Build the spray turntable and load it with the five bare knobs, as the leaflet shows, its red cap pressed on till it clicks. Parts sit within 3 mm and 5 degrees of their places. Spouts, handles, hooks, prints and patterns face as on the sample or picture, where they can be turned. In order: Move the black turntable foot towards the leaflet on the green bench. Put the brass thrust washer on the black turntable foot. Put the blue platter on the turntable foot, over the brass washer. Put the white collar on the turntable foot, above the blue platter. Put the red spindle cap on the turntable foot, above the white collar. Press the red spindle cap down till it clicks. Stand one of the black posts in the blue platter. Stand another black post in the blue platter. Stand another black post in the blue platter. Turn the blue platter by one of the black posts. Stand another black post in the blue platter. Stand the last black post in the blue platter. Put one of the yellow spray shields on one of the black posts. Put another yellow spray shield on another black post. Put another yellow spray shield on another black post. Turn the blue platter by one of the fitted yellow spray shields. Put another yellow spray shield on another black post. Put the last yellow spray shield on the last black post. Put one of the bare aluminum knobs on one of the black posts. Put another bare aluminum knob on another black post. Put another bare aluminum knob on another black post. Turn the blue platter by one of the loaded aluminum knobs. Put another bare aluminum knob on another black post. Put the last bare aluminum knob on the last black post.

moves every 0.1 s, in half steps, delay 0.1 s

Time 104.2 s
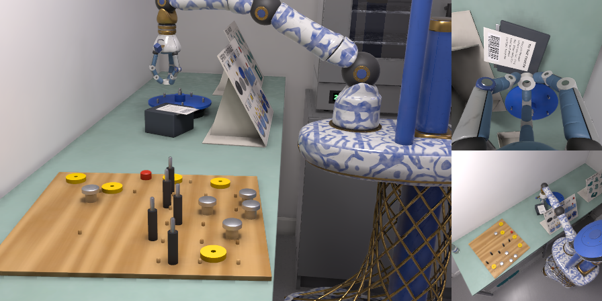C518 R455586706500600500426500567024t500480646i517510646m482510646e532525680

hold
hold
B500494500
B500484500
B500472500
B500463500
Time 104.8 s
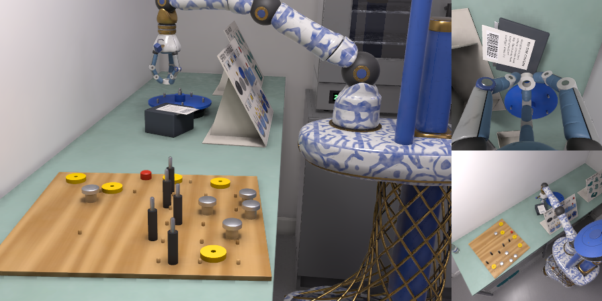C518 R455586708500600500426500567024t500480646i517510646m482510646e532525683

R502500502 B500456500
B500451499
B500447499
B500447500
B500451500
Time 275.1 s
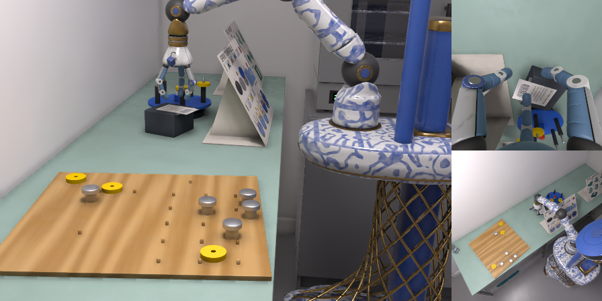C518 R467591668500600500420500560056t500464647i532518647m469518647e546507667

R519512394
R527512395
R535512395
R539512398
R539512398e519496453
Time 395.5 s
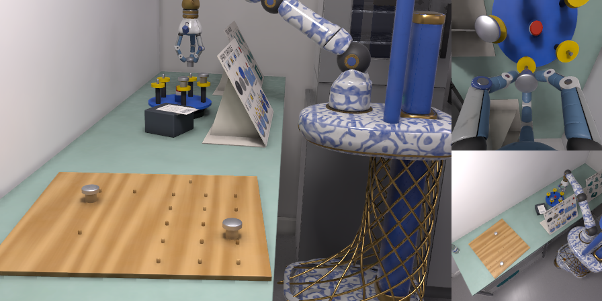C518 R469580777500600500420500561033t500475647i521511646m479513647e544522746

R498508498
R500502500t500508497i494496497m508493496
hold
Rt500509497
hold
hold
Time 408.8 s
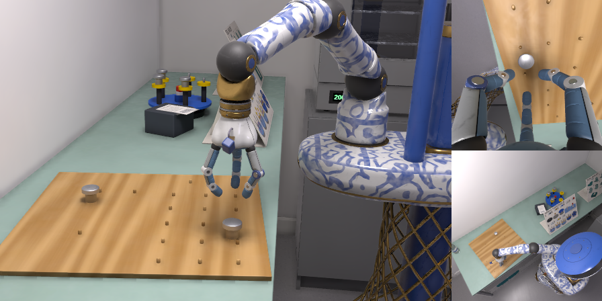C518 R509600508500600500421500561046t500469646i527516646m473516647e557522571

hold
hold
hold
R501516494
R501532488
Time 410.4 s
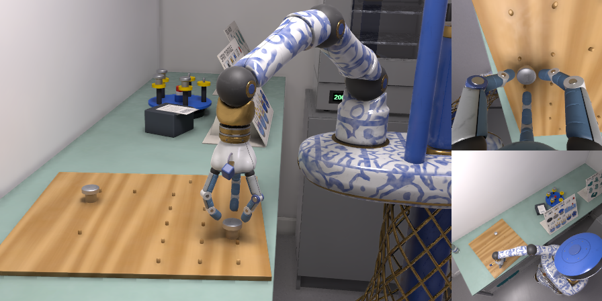C518 R509613505499600500420499560046t500469646i527516646m473516647e556527567

R502520502
R500516500498500500500
R500510500
hold
hold
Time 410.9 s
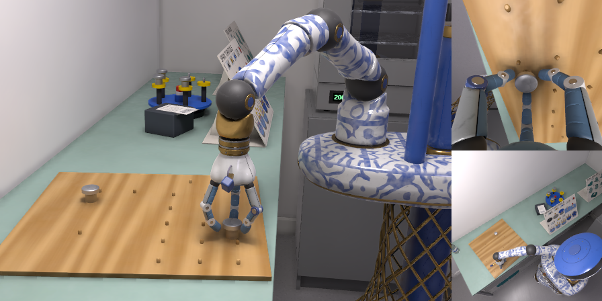C518 R509618505500600499420500560046t500469646i527516646m473516647e556528567

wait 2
Rt500504500i496497500m505497500
hold
Rt500504500
Rt500504500i496498500m505497500
Rt500504500i496498500m505497499
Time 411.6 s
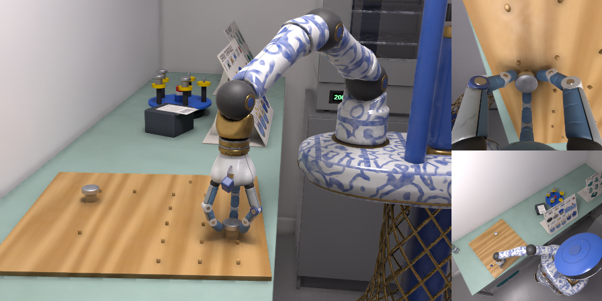C518 R509618505500600499420500560037t500473646i523513647m477514647e556528567

Rt500499500i499499500m501499499
Rt500503499i495497498m505497498
Rt500507498i491495496m510494496
Rt500511496i488493494m513492494
hold
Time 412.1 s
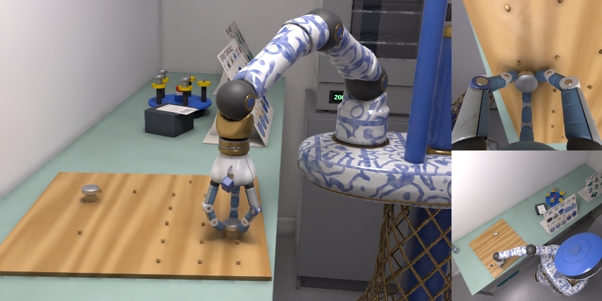C518 R509618505500600499420500560034t500474647i522512646m479513647e556528567

hold
hold
R500484500
R499468504
R496456520
R491452543500502500500
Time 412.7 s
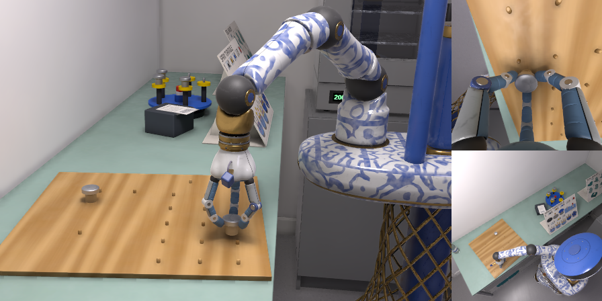C518 R509613506500600499420500560033t500474646i521512646m479512646e556524569

R482460572500504500500
R475472595502506500500
R473478607502506498500
R472478609500506498500
R473478607500506500500
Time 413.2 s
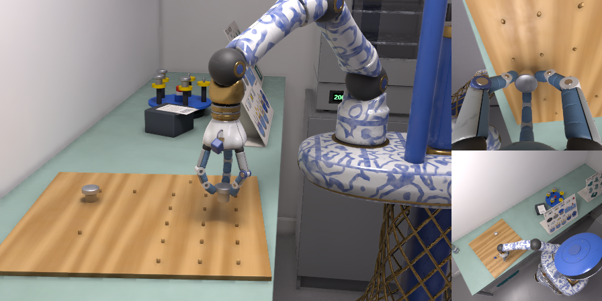C518 R504605526500600499422500563033t500474646i521512646m479512646e557512580

R473478607502506500500
R475480607
R473480607502504498500
R473478607502506498500
R473478607502506500500
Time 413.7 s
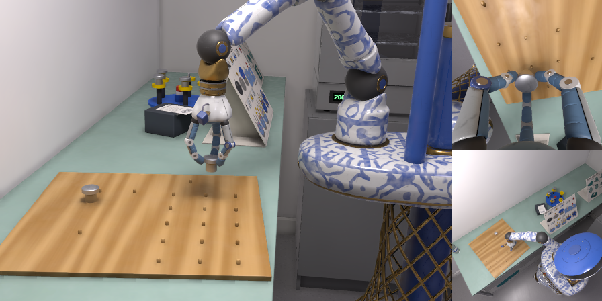C518 R496599556500600499425500567033t500474646i521512646m479512646e558501596

R473478605500506500500
R473480607500506500500
R473480607502506500500
R473478605502506500500
R473480607
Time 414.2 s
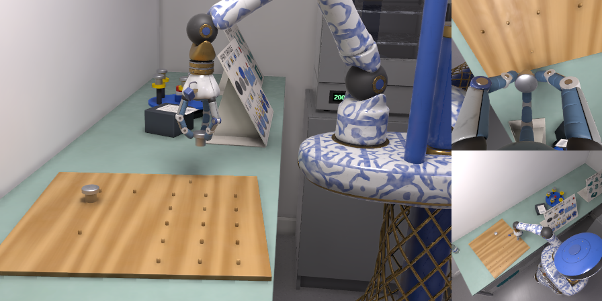C518 R488594585499600499429500571033t500474646i521512646m479512646e559496609

R473480607502504500500
R475478607502506498500
R475478607500506498500
R473480607500506500500
R473480607502506500500m511492495
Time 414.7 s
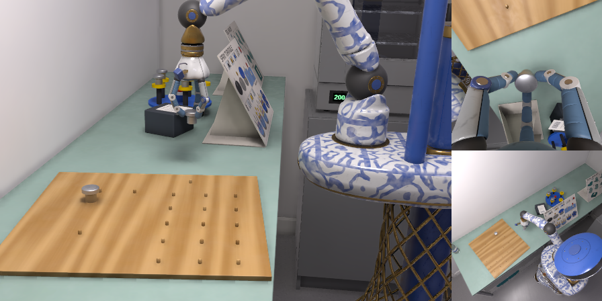C518 R481588615500600500433501574033t500474646i521512646m479512646e556495619

R473480605502506500500
R473480605500506500500
R473480607
R475480607502504500500
R477480608502506502500
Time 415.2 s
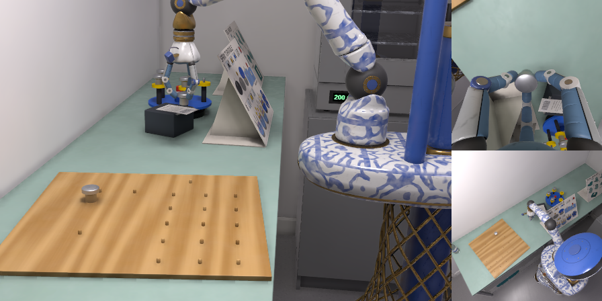C518 R472582647500600499437501578033t500474646i521512646m479512646e548500631

R481478608502506502500
R489478608502506500500
R495480609502506500500
R501482611500506500500
R503482609500506500500
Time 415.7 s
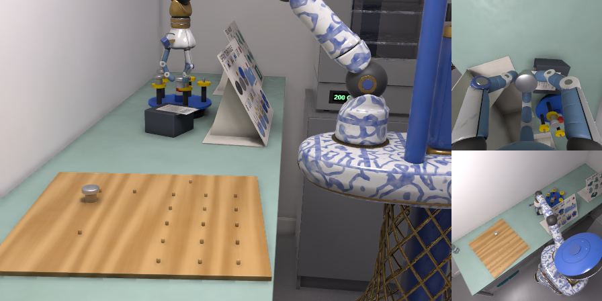C518 R468576677500600500442500581033t500474646i521512646m479512646e541508645

R503480607502506500500
R502480603502504500500
R500484584
R501490560500504500500
R502494529
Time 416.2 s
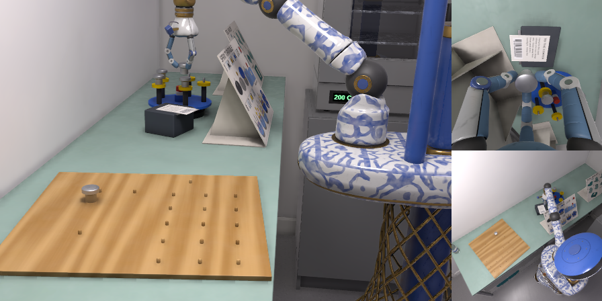C518 R469571704500600500445500583033t500474646i521512646m479512646e536523662

R500498508
hold
hold
R500500500
hold
B500498500
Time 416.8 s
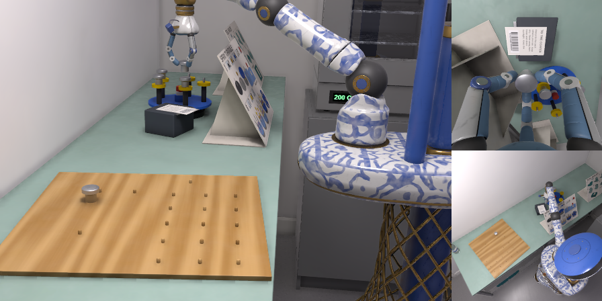C518 R469571706500600500446500584033t500474646i521512646m479512646e536524663

B500490500
B500478500
Rt500510496i490494496 B500468500
B500460500
B500454501
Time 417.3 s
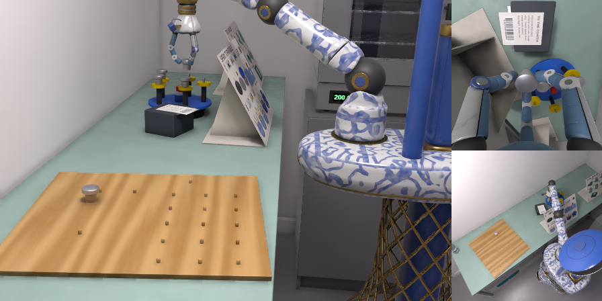C518 R471571719500600500446500584033t500474646i521512646m479512646e537524676

B500451501
B500452500
B500455500
B500461500
B500469500
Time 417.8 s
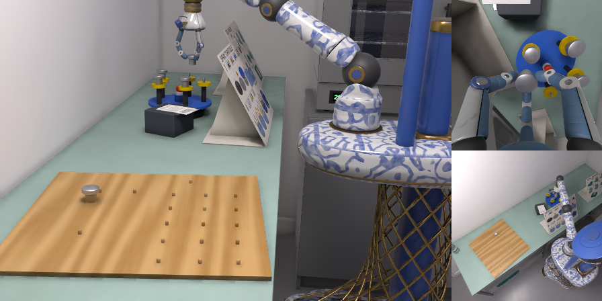C518 R474571744500600500446500584033t500474646i521512646m479512646e540524701

B500478500
B500489500
hold
hold
hold
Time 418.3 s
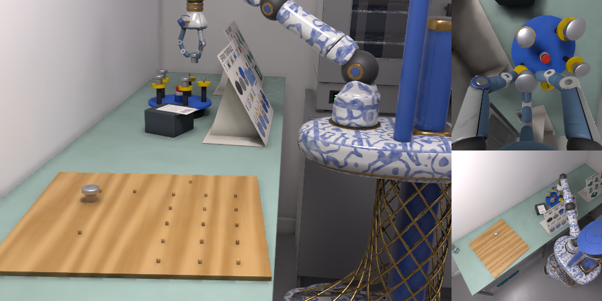C518 R474571750500600500446500584033t500474646i521512646m479512646e541524707

hold
hold
hold
R515506514
R533518526
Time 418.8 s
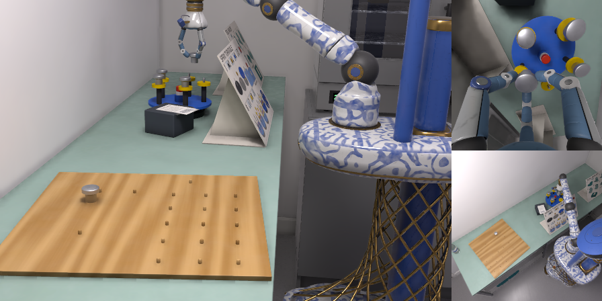C518 R475571750500600500446500584033t500474646i521512646m479512646e541524707

R538530531
R535540528i490493496m510491495
R521538517
R507528506
R500518500
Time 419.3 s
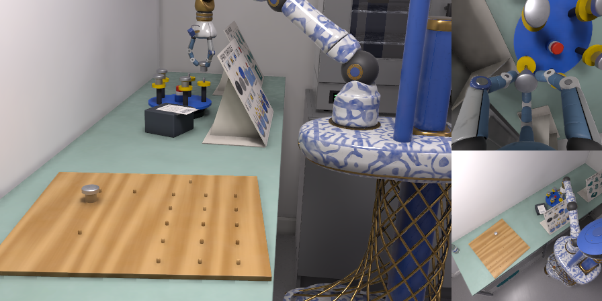C518 R483580757500600500446500584033t500474646i521512646m479512646e546517706

R500510500
hold
hold
hold
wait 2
R498504500
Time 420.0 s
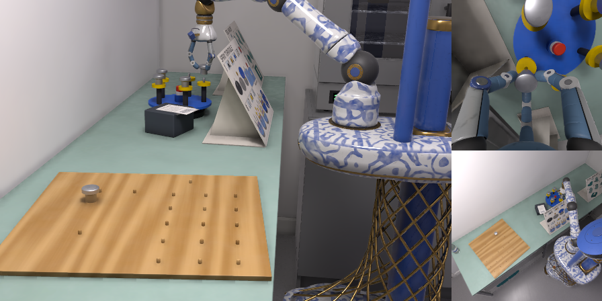C518 R483582757500600500446500584033t500474646i521512646m479512646e546517706

R498510498
R498512498
R500512500
R500516500
R500514500
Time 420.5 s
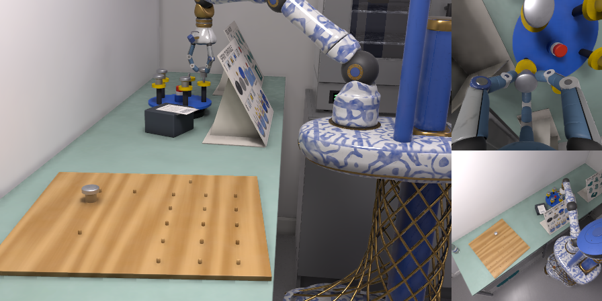C518 R482586757501600500446500584033t500474646i521512646m479512646e545518706

R500508500
Rt500511496m511493496
hold
hold
hold
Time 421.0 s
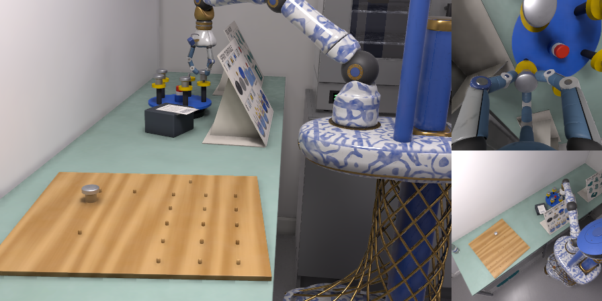C518 R482587757500600500446500584033t500474646i521512646m479512647e545518706

R500510500
R502518500
R502514500
R500504500
hold
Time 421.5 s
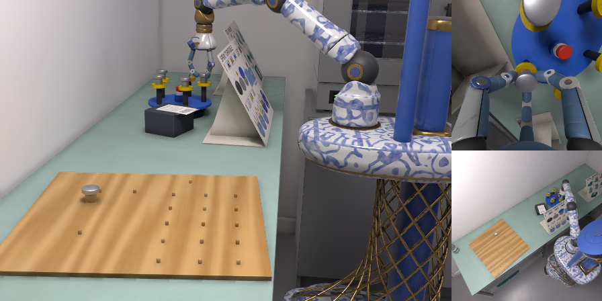C518 R483590757500600500446500584033t500474646i521512646m479512647e545518706

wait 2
Rt500505498i495496498m505496498
Rt500501500i499500500m501500500
Rt500499500i501500500m499500500
Rt500498500i501501500m499501500
Rt500498500i502501500m498501500
Rt500497500i502501500m498501500
Rt500496500i504502500m496502500
Rt500498500m496502500
R500500500
Ri501501500m498501499
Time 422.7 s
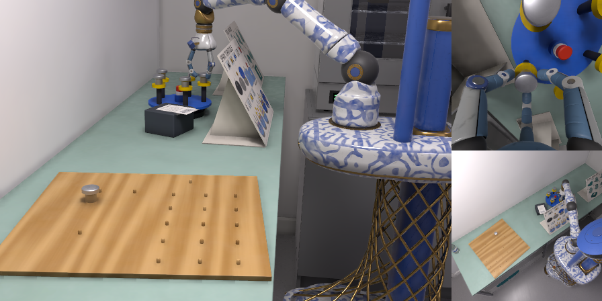C518 R482590757500600500446500584045t500469647i526515647m474515647e545518706

R500492500
R500478500
R497462493
R494450482500496500500
R482454459500492500500
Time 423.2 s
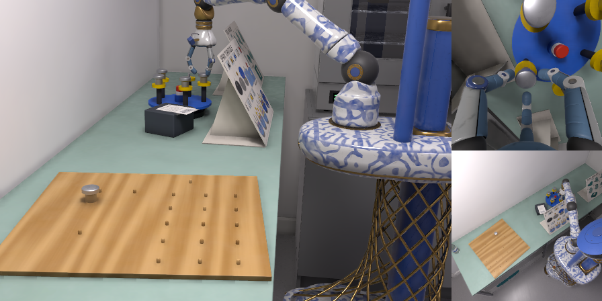C518 R482584756500600500445500584046t500469647i527515647m473516646e546517705

R467474427500490500500
R457490407500490500500t500499500
R454498400500490500500
R454500400500488500500
R454500400498488500500
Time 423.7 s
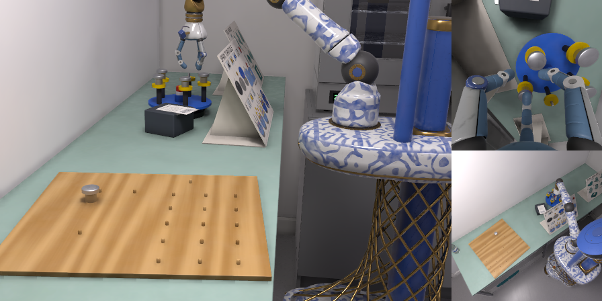C518 R472579734500600501437500578047t500468647i527515647m472516646e543514693

R454506402498488502500
R455516404500488502500
R455526404500488500500
R455536406500490500500
R456540411500490500500
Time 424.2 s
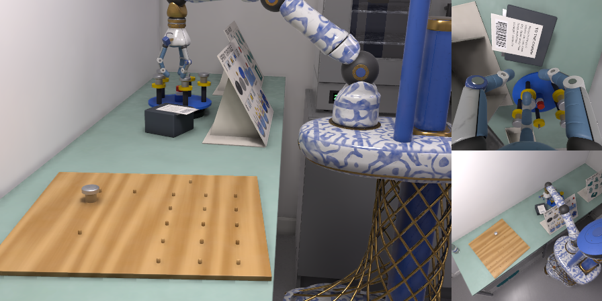C518 R461582709500600500430500571047t500468647i527515647m472516646e538517685

R458540411500488502500
R458540409498488502500
R460538411498488500500
R464534422500490500500
R472526441500492502500
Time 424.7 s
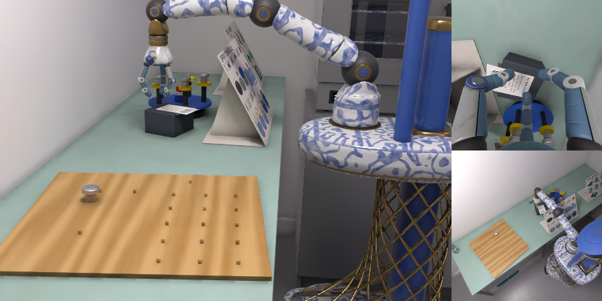C518 R448594682500600500422500562047t500468647i527515647m472516646e528531673

R483514464
R493506486
hold
R500498500
hold
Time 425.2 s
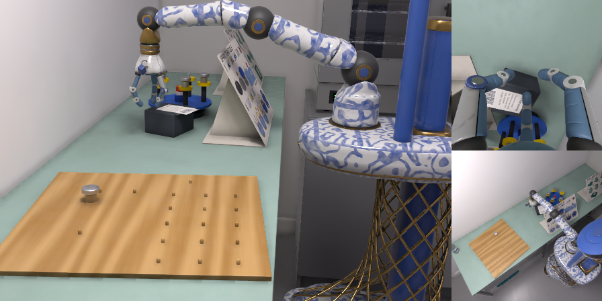C518 R445598675500600500420500560047t500468647i527515647m472516646e527535672

B500501500
B500505500
B500510500
B500515500
B500520500
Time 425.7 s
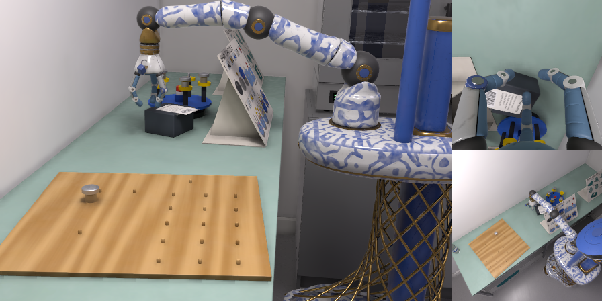C518 R445597672499600500420500560047t500468647i527515647m472516646e526535668

B500525500
B500530500
B500534500
B500538500
B500541500
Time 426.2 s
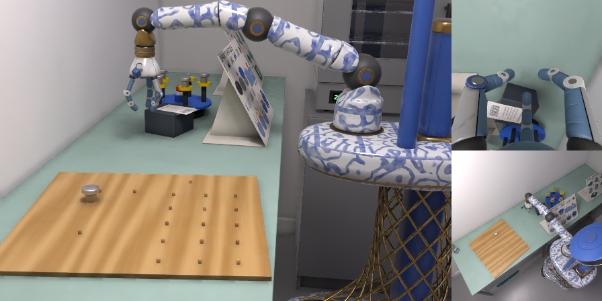C518 R443597658499600500420500560047t500468647i527515647m472516646e525535655

B500544500
B500547500
B500550500
B500552500
B500554500
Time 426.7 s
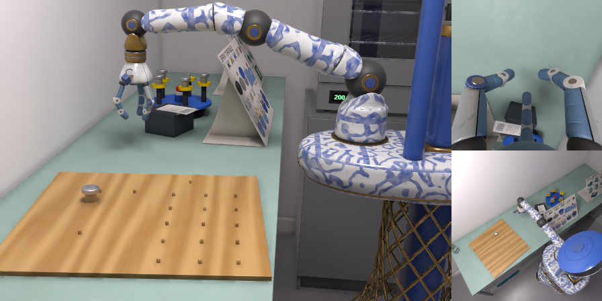C518 R440597630499600500420500560047t500468647i527515647m472516646e521535624

B500555500
B500555499
B500555500
B500555500
B500555500
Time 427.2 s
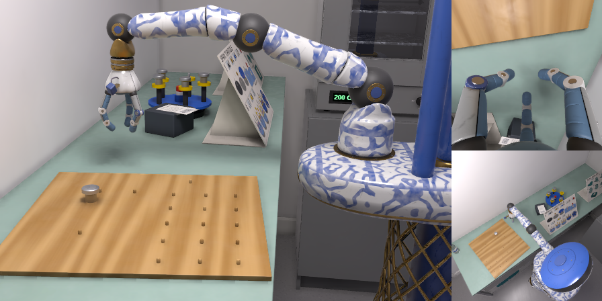C518 R436597603499600500420500560047t500468647i527515647m472516646e518535600

B500553500
B500551500
B500549500
B500546500
B500543500
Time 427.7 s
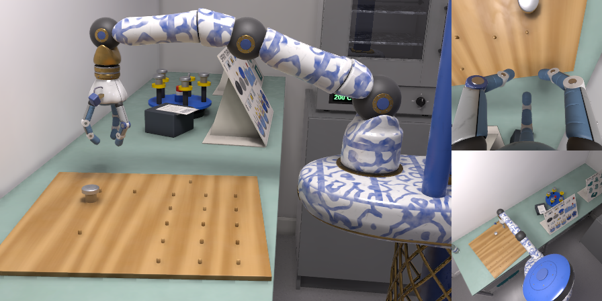C518 R433597575499600500420500560047t500468647i527515647m472516646e514535571

B500539500
B500536500
B500532500
B500527500
B500522500
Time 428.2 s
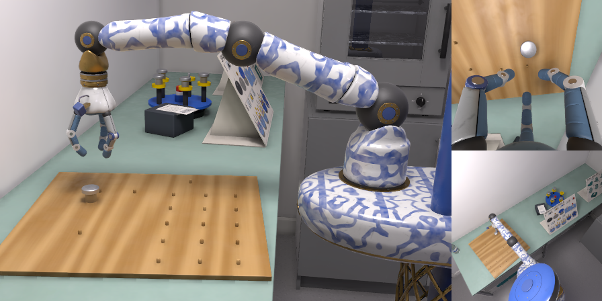C518 R430597553499600500420499560047t500468647i527515647m472516646e512535550

B500517500
B500512500
B500507500
hold
hold
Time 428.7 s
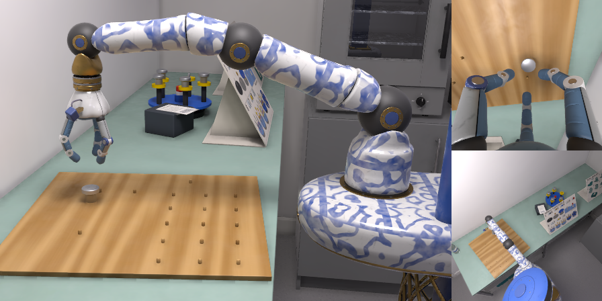C518 R429597545499600500420499560047t500468647i527515647m472516646e511535542

R496522501
R492544500
R492550498
R496544499
R500526500
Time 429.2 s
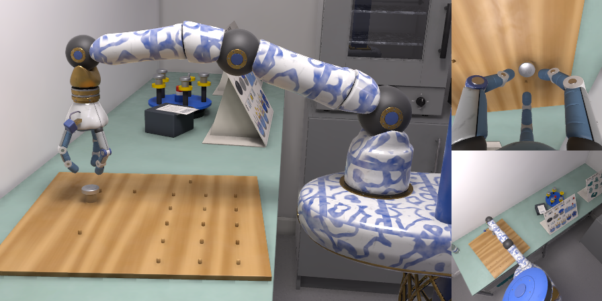C518 R428605545500600500420500560047t500468647i527515647m472516646e509538542

R500510500
hold
hold
hold
R502516502500500498500
R502532502
